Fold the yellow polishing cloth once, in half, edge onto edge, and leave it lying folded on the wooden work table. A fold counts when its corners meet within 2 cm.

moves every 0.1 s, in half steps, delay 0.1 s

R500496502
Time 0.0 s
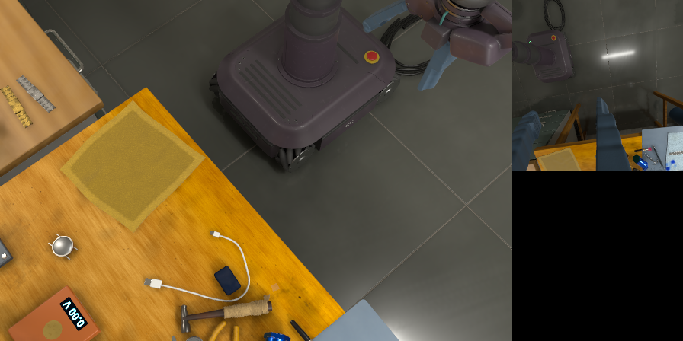C567 R572706375500600500565500424116e560583412

R488496502498504502500
R469498504496510503500
R447500505491514505500
R427502503489520509500
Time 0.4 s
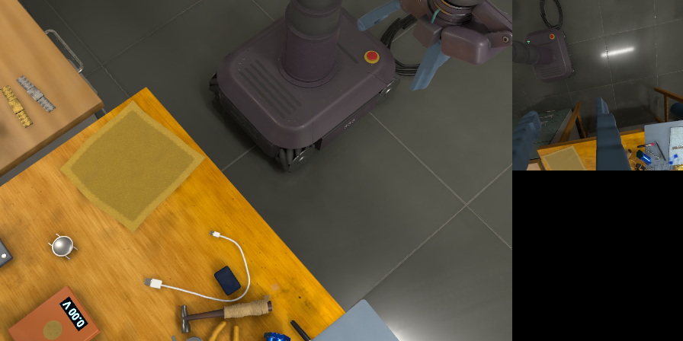C567 R567706375498600498561499421116e559583413

R417504501485526510500
R406508506485528510500
R401508503483530510500
R399510503481530510500
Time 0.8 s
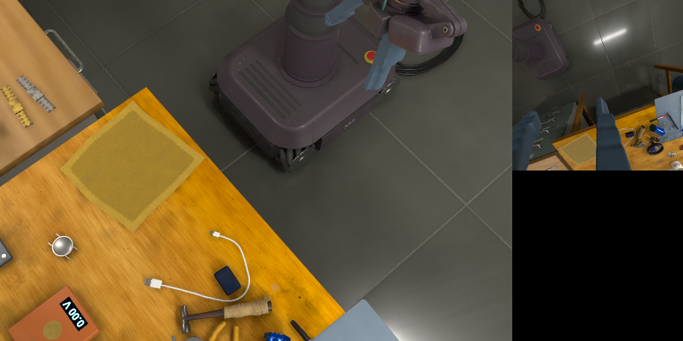C567 R548708375491599488545493411116e554581417

R399512501481530510500
R401514503481528510500
R401516501479528509500
R401520503477530507500
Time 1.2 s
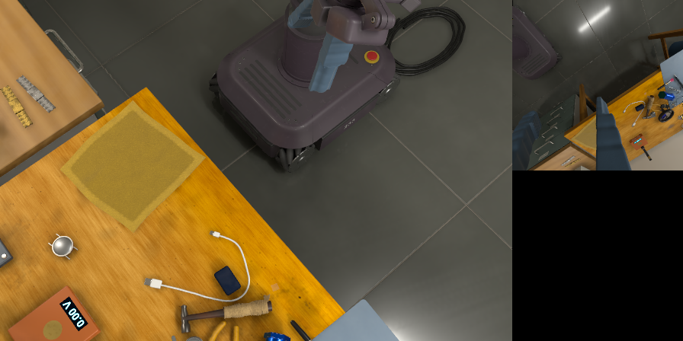C567 R526712375482596477526482405116e548584419

R401522503477530507500
R403522501477528507500
R405526504477526505500
R403528501475526505500
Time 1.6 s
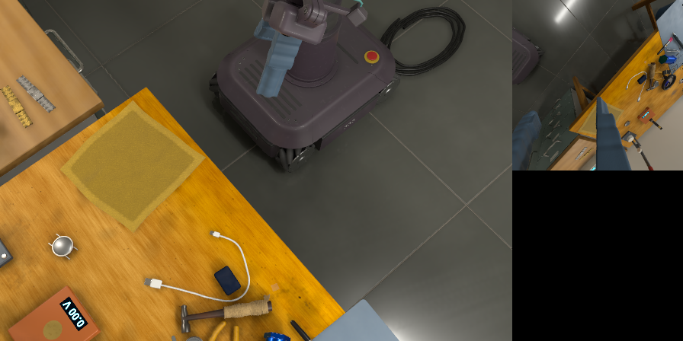C567 R505717376473591467506467406116e543591419

R405528498473526503500
R407532500473528503500
R409538502473526503500
R411540499473524503500
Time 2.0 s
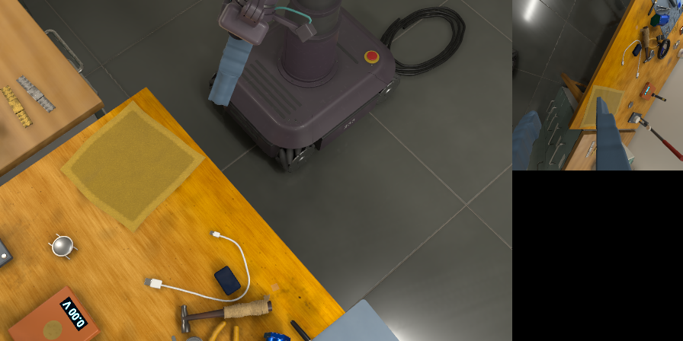C567 R484725375465583457488450414116e533603416

R414544495472524500500
R418550493470524498500
R422554494470522498500
R430560493470520498500
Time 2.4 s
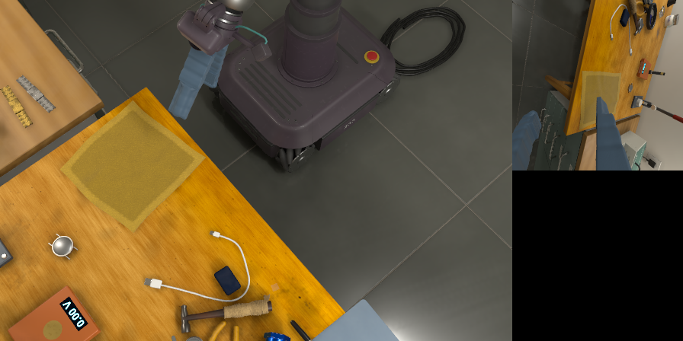C567 R465736374457574448473435429116e518619412

R441566492470520498500
R455562490474518497500
R471550492480512497500
R486536496486508498500
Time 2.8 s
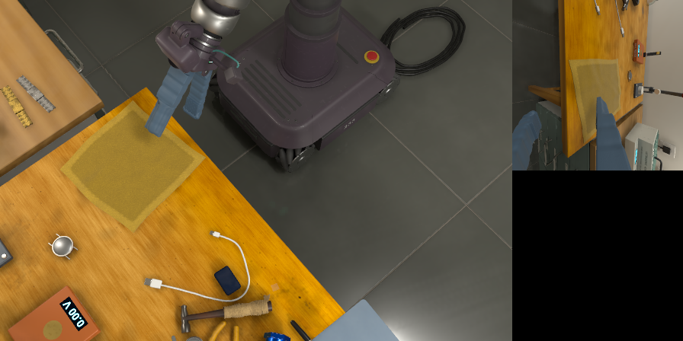C567 R453750372451564441463424447116e502640411

R496520499490504499500
hold
hold
hold
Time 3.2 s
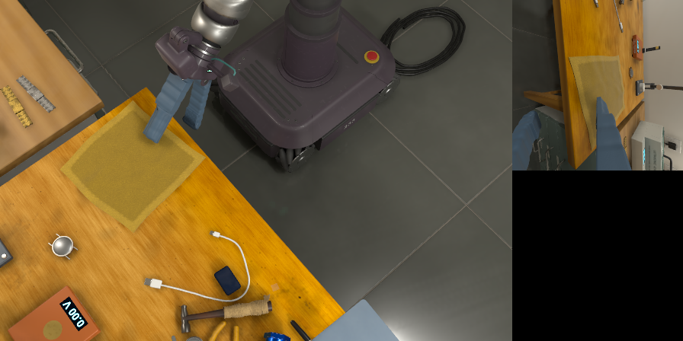C567 R452754371450561439461421453116e499649411

R500496500
hold
R500494500
hold
R502494502
hold
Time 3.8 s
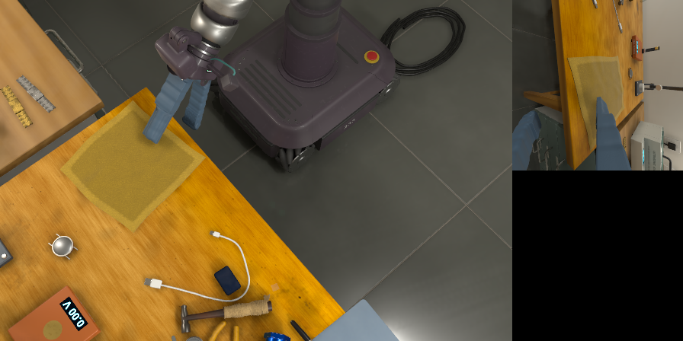C567 R452754371450561439461421453116e499648411

hold
R500498502
R500500500
R498502500
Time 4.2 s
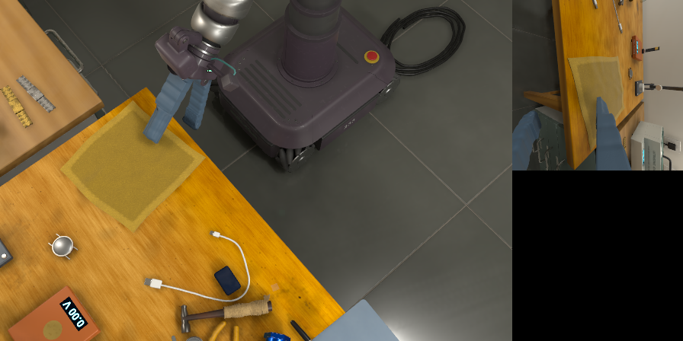C567 R452754371450561439461421453116e499648411

R498504498500498500500
R500504498
R500504498
R498504500
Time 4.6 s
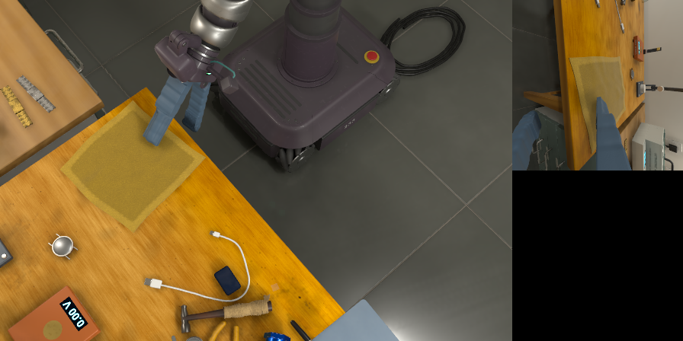C567 R452755370450562439461421452116e498649411

R498504500
R500506502
R502508502500498500500
R500496502500500500500
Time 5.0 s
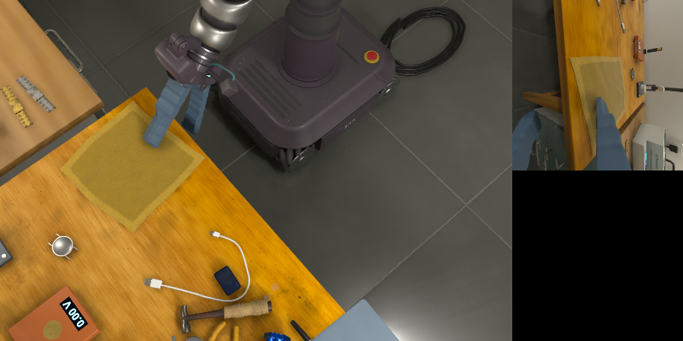C567 R451756370450561438462421453116e497651411

hold
hold
hold
hold
hold
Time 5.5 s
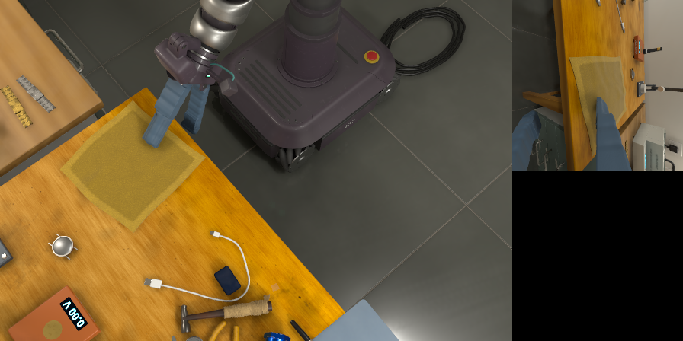C567 R451756370450561439462421452116e497651411

R501498504500498498500
R503500504
R511500506500504500500
R523500509500508500500
R533500512500512500500
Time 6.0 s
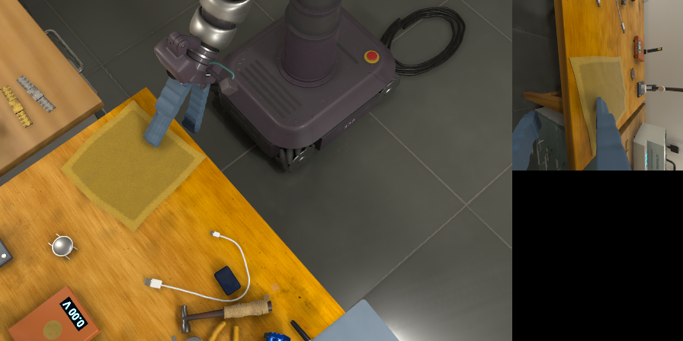C567 R452756370450561439461421453116e498651411

R538500515502514500471
R542498516502516500500
R540498515500516500460
R532498514500514500464
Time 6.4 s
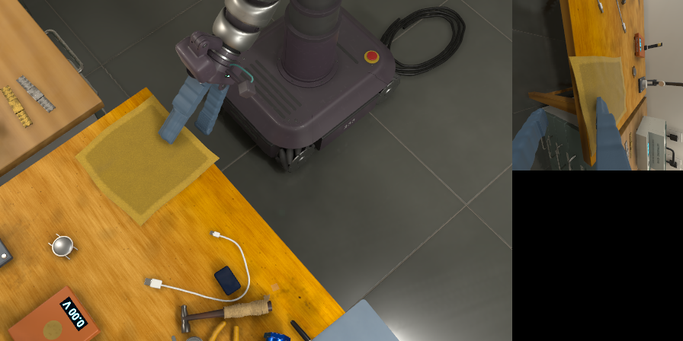C567 R460756372444562444456421457095e510651407

R523498513502510500460
R511498508502506500463
R503498504500502500500
hold
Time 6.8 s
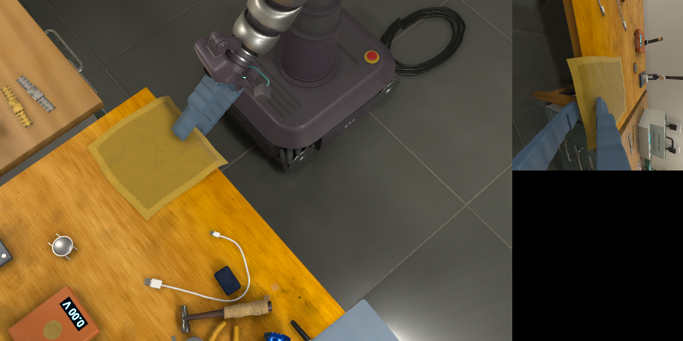C567 R465756374440562449453421460031e519651405

R502498502500500500478
hold
hold
hold
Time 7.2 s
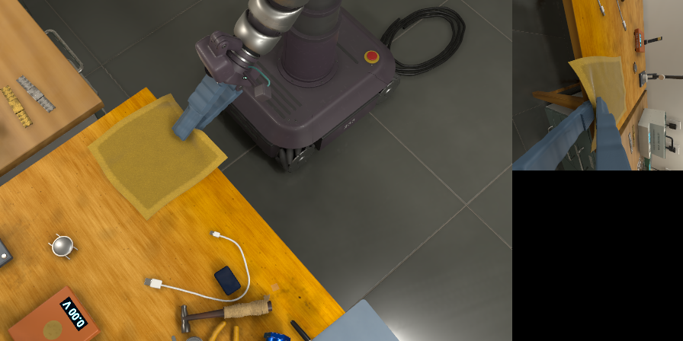C567 R465756374440561448453421460003e519651405

hold
hold
hold
R498488500507498491500
R496474497514496484500
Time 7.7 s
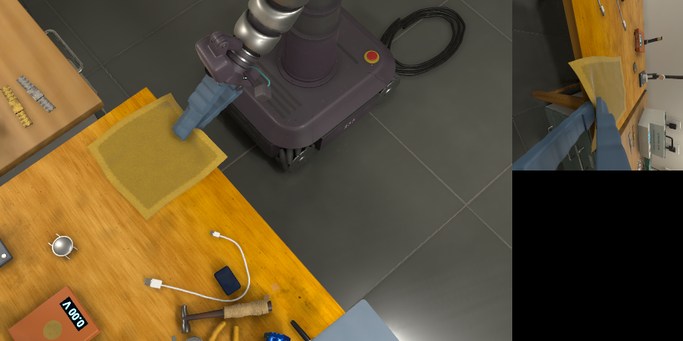C567 R465756374441562449453422459002e519651405

R487458492519498478500
R481450487523500475500
R473444476526500473500
R465448471524500473500
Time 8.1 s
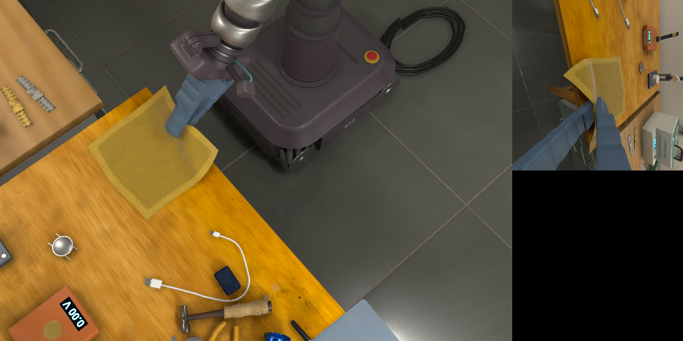C567 R462748372452578459442437449002e511632406

R471464478517500480500
R480482483508498487500
R484488486503498492500
R478484481501500494500
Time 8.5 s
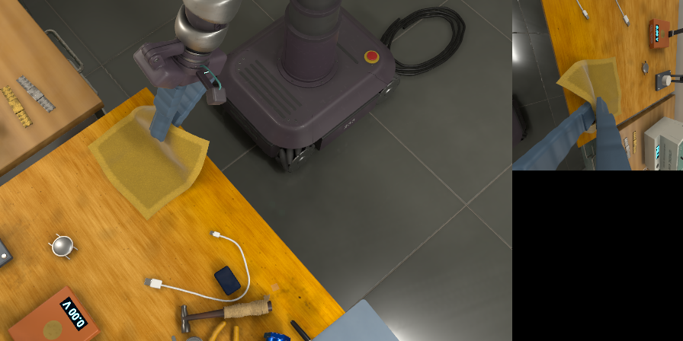C567 R457743367463587468435451442002e503620406

R488490486503500494500
R498496488503498492500
R498496482503498490500
R490496485505498493500
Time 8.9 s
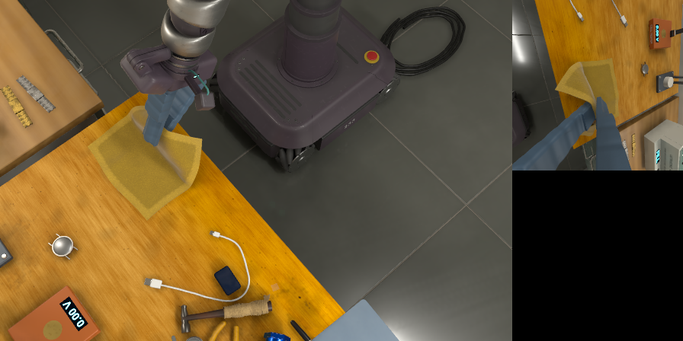C567 R455742365466589470433455441002e504620408

R477508477503498494500
R466522465
R461532463
R472540470
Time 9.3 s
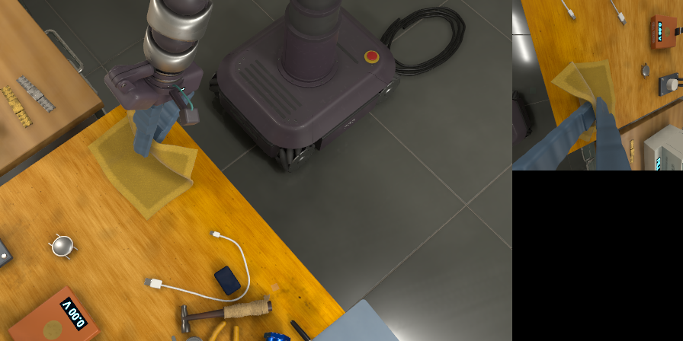C567 R449745360468591473432458439002e495625411

R483536478
R489530491
R494516497
hold
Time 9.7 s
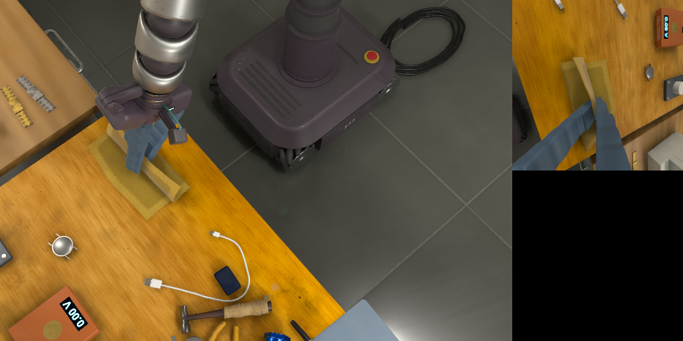C567 R444753356469591472432458440002e485634410

hold
hold
hold
hold
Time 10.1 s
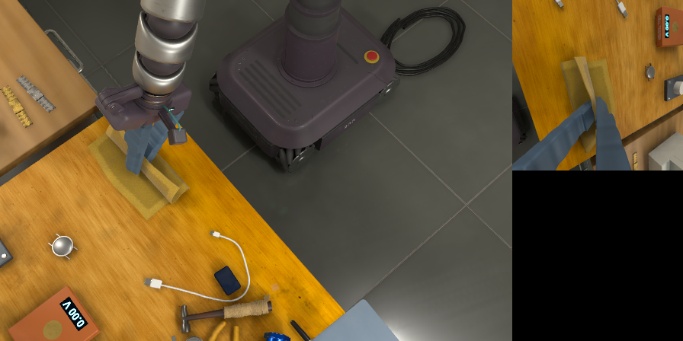C567 R444753356468591472432458440002e484635411

hold
hold
hold
hold
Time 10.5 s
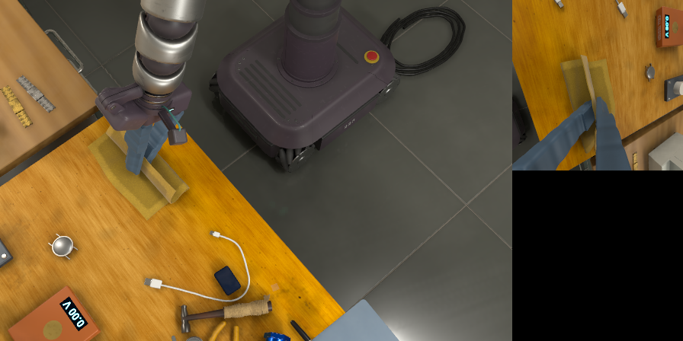C567 R444753356469591472432458440002e484635411

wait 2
R497498504
R495496507500500500514
R495494507
R497492504500500500518
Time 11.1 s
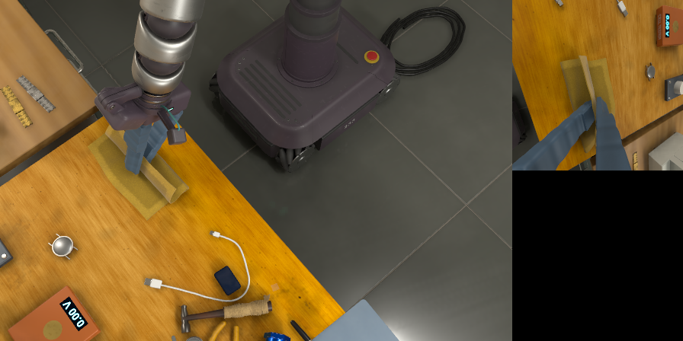C567 R444753356469591472432458440002e484635411

R495486495
R491476491500500500515
R487462490
R489448492500500500533
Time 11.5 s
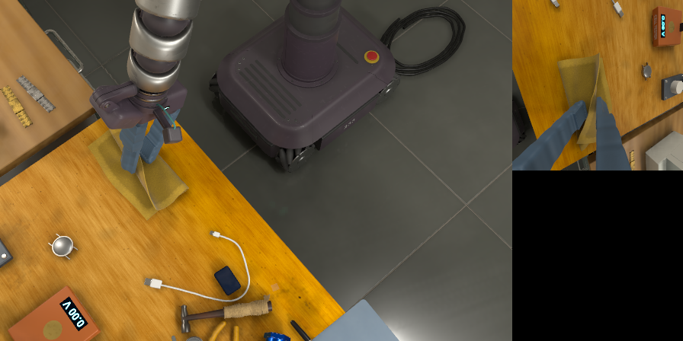C567 R442751355469591472432458440030e483633411

R496426501
R507410511500500500540
R517412522500500502528e552422501
R530422530500500502524e564422492
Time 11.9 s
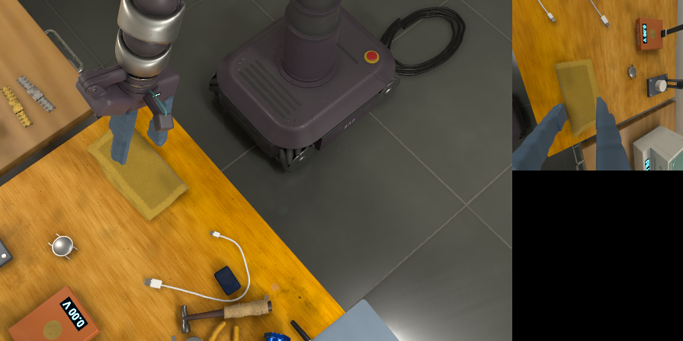C567 R442736355469591472432458440076e487622412

R536442535502502500500
R530462532
R517480522
R507490511
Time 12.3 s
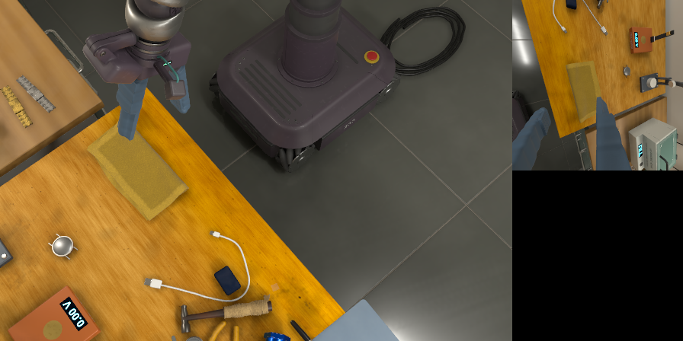C567 R448724361469590470432457440100e498607411

hold
hold
hold
hold
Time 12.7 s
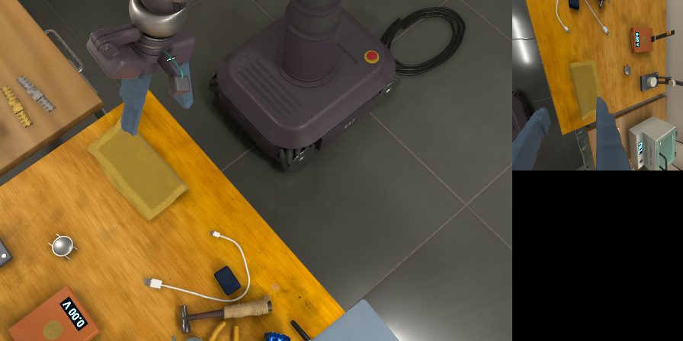C567 R449723361469591471432457440100e499606411

hold
R501498506
hold
R499496506
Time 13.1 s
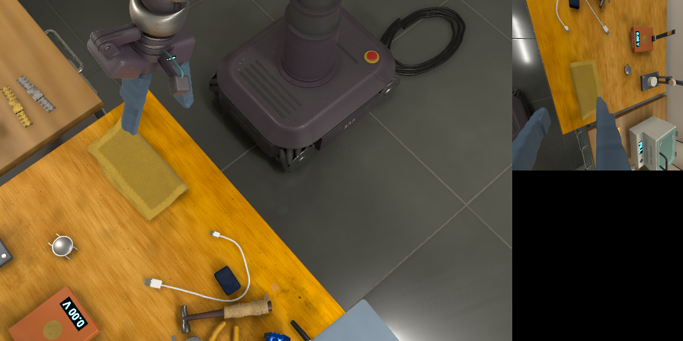C567 R449723362469591471432458440100e499606411

hold
hold
hold
hold
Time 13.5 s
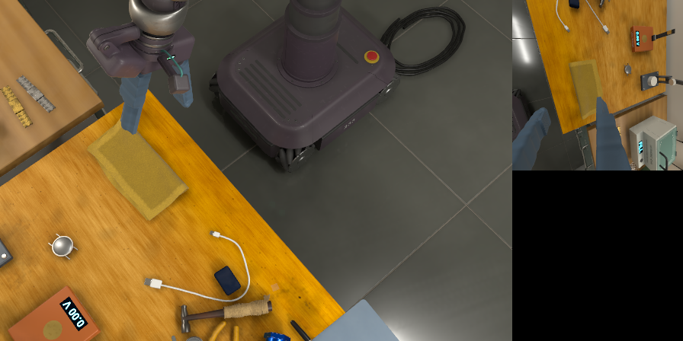C567 R449723362469591472432458440100e499606411

hold
hold
hold
hold
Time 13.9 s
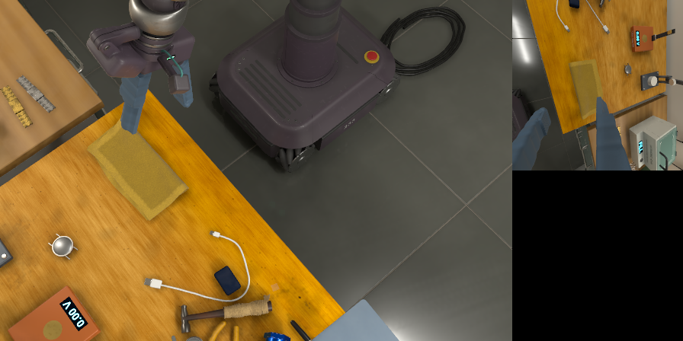C567 R449723362469591472432458440100e499606412

hold
hold
hold
hold
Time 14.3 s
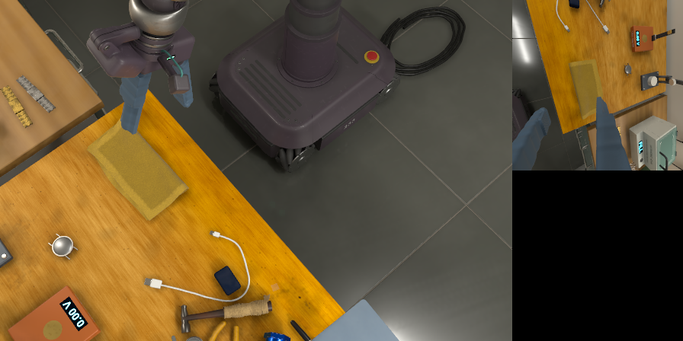C567 R449723362469591472432458440100e499606412

done
